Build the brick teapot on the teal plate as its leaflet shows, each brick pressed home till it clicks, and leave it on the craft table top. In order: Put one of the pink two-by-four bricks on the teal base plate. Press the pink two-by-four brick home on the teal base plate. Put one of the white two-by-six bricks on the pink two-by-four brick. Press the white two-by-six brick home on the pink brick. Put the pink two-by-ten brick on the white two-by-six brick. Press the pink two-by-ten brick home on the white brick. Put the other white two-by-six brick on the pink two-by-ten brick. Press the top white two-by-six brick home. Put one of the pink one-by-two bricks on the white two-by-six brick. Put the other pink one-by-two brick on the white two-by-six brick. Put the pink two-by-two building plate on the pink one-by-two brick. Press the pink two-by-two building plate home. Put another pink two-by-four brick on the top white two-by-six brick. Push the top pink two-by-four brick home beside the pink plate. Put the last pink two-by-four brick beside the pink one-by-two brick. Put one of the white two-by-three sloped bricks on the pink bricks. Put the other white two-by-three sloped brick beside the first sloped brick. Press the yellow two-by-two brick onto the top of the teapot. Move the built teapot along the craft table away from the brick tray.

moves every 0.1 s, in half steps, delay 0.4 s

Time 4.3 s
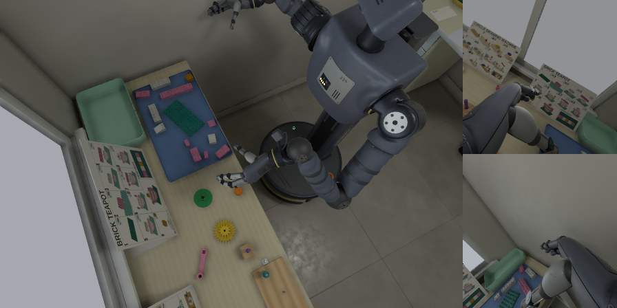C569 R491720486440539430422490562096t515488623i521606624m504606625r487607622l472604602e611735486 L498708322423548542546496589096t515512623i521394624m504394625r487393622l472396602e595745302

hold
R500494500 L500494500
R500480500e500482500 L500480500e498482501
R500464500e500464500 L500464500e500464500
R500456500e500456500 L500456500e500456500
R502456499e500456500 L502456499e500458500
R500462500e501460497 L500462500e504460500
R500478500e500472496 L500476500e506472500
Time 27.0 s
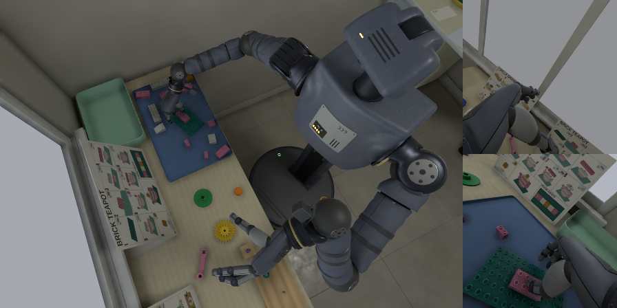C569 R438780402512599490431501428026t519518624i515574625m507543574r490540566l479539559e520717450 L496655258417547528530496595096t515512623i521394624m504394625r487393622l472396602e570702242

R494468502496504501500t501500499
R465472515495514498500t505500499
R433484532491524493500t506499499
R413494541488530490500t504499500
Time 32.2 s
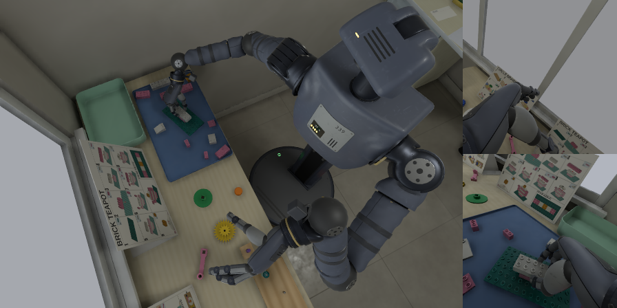C569 R443777408524594475430499429015t515527624i515568625m507545563r490542556l478542551e523718451 L495655258417548528530496595096t515512623i521394624m504394625r487393622l472396602e570702242

R503500501
R501502504
R499502503
hold
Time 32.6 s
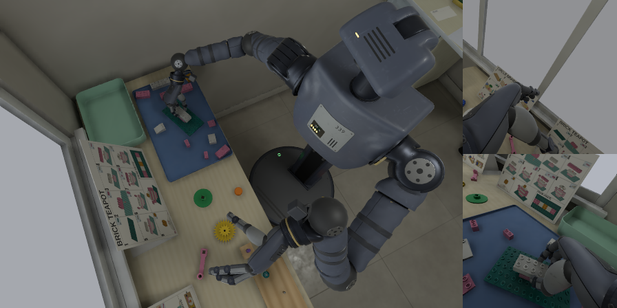C569 R443777408524594475430499429015t515527624i515568625m507545563r490542556l478542551e523718451 L495655258417548528530496595096t515512623i521394624m504394625r487393622l472396602e570702242

hold
Rt501512497i501488497
R500500500t500504499i500496499
Rt500499500i500501500
R500496500501500502500t500498500i500502500
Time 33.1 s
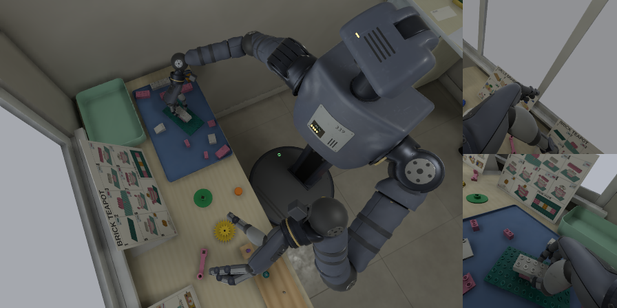C569 R444777408524594475430499429015t515526624i515568625m507545563r490542556l478542551e523718451 L495655258417548528530496595096t515512623i521394624m504394625r487393622l472396602e570702242

R499482498504500505500t500497500i500503500
R499470496507500508500t500496500i500504500
R493474488510500509500t500495500i500504500m500499505r500500503l501498503
R486484480512500510500i500502500m500500506r500499504l500499503
R480496475515500511500i500501500m500500506r500500505l500499504
R483504477513500512500m500500506r500499505
R490508485507500508500r500500503
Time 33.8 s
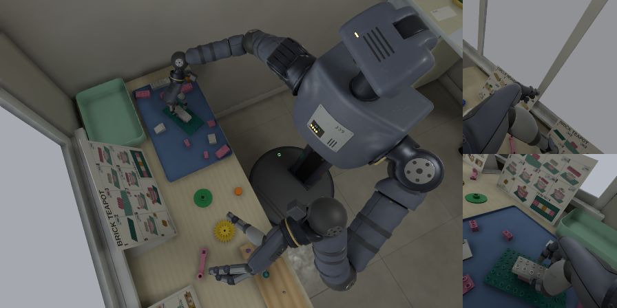C569 R443774408521595478430499429021t515523624i515572625m507545563r490542556l478542551e525717452 L494655258417548528530496595096t515512623i521394624m504394625r487393622l472396602e570702242

R498512494m499500503r500500502l500500502
R499518503r500500502
R500524504m500500501
R501530504l501500501
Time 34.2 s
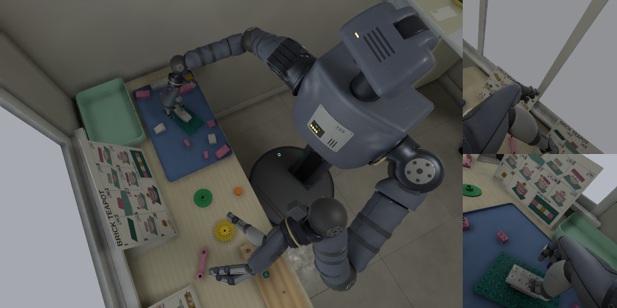C569 R440772404514598487430500429025t515519624i515574625m507544570r490542561l478541555e523715453 L494655258417548528530496595096t515512623i521394624m504394625r487393622l472396602e570702242

R502538506r500499501e502506495
R502542506
R503544507r500499501l500499501
Rt497501501
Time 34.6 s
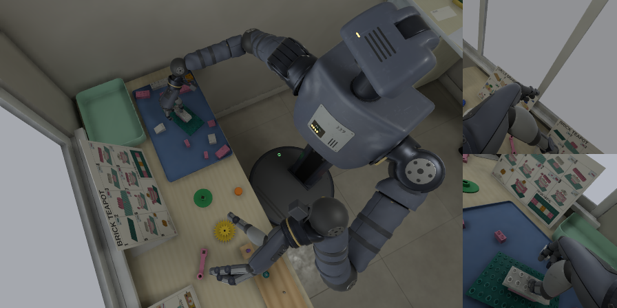C569 R438774403511599489430500429026t516519624i515574625m506544574r490541565l478540557e522716452 L495655258417548528530496595096t515512623i521394624m504394625r487393622l472396602e570702242

R505544507t495501501
Rl501500501
Rt494501501
R507542506t493501501
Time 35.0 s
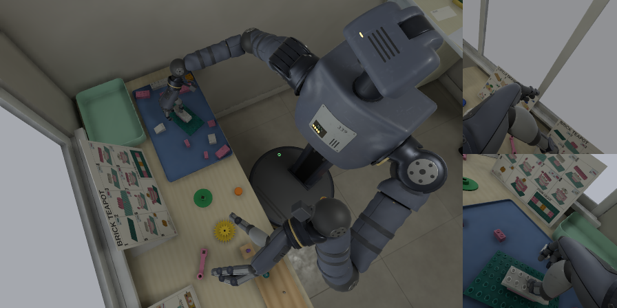C569 R438775404511599490430500429026t518518624i515575625m506544574r490540566l479540558e521715452 L496655258417547528530496595096t515512623i521394624m504394625r487393622l472396602e570702242

R506530504
R507516502t492501501
R504504500t493501501
R504492499t493500501
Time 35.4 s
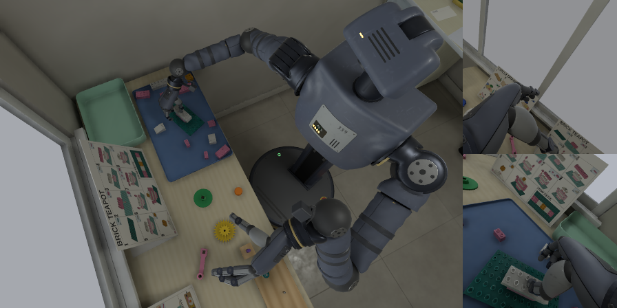C569 R438775404512599490430501429026t518518624i515575625m506544574r490540566l479539559e520715452 L496655258417547528530496595096t515512623i521394624m504394625r487393622l472396602e570702242

R503478501497502503500
R503470501499506503500t501499500
R503476507498516501500t504499499
R502486516497528499500t505499499
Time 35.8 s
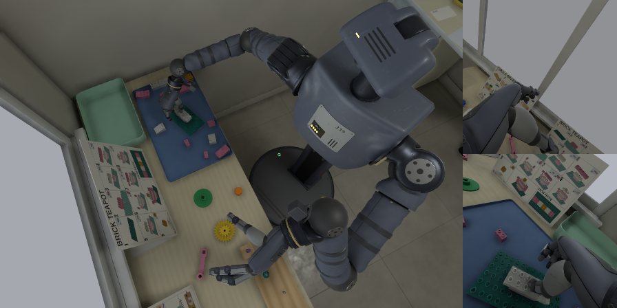C569 R439775403512599490430502429024t515520625i515575625m506544574r490540566l479540559e521715452 L495655258417548528530496595096t515512623i521394624m504394625r487393622l472396602e570702242

R500494523497534497500
R500500528495534498500
R502502527496536500500
R502504527497536499500
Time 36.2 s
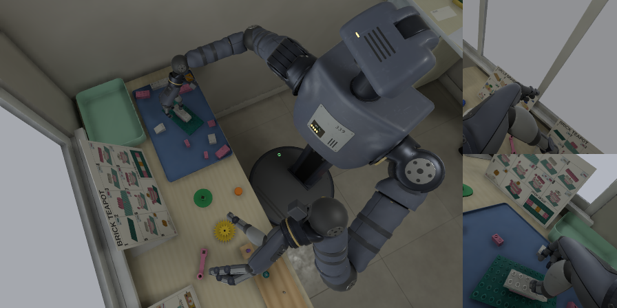C569 R439770405510599488423500436025t513519625i515575625m506544574r490540566l479540559e524714454 L495655258417548528530496595096t515512623i521394624m504394625r487393622l472396602e570702242

R501504525497536499500
R501502525497536499500
R502504527497536499500
R502504527497536499500
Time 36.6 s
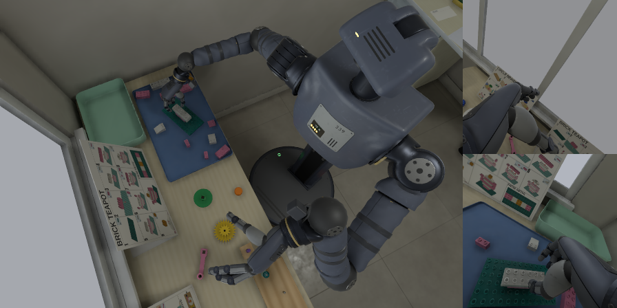C569 R439769410508598482409500459026t515519624i515575625m506544574r490540566l479540559e531716454 L494655258417548528530496595096t515512623i521394624m504394625r487393622l472396602e570702242

R501504525497536499500
R501504525496536501500
R501504525496536501500
R503504525497536499500
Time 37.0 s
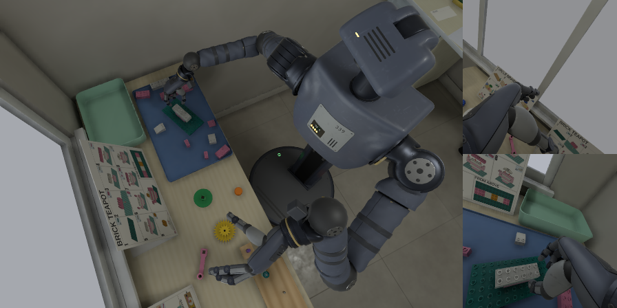C569 R439770415504598479402500482026t515519624i515575625m506544574r490540566l479540559e537719452 L494655258417548528530496595096t515512623i521394624m504394625r487393622l472396602e570702242

R503504525497534499500
R502504527498534501500
R502504527496536501500
R501504525496536501500
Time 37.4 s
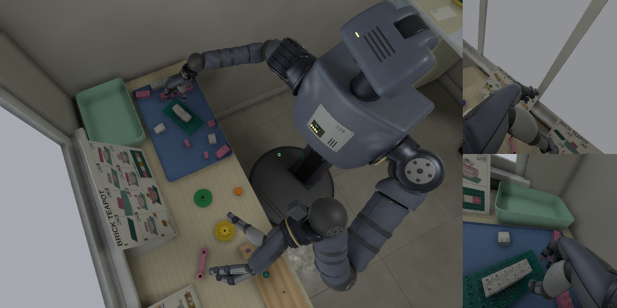C569 R439771422496597475401500514026t515519624i515575625m506544574r490540566l479540559e543725448 L495655258417548528530496595096t515512623i521394624m504394625r487393622l472396602e570702242

R501502525499536503500
R503502525499536503500
R502504523498536501500
R501504525498536501500e497522469
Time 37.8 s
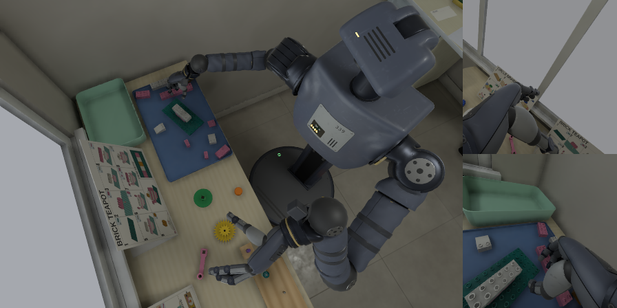C569 R439772428489596475408500540026t515519624i515575625m506544574r490540566l479540559e546731441 L495655258417548528530496595096t515512623i521394624m504394625r487393622l472396602e570702242

R501504525499536503500e496520472
R503504525497536503500e494520466
R502502523497536503500
R502504523499536503500
